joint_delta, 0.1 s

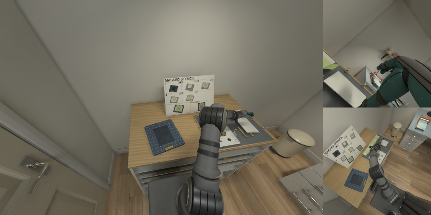R joints 21 47 -26 88 88 -41 -46, 415 -494 100, -3 -62 -79, -4 -79 62, 81, tips 13 -9 104, 18 88 105, 3 88 105. Torso joints 580. Base. Camera 22 144 659, 73 -13 -68, -17 -99 0

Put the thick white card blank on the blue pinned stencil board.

R501517501497493499518482t500512501i500488501m500488500 B500500500
